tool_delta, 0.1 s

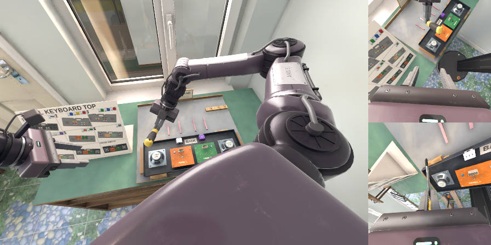R -122 537 345, -43 84 -33, 89 34 -30, 5. L -307 392 155, 35 89 28, 63 -1 -77, 54. Base. Head -39 55. Camera 731, 0 82 57, 100 0 0

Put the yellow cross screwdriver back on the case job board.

R547521488492509466495 L476501486501479500500 B500500500 E500500
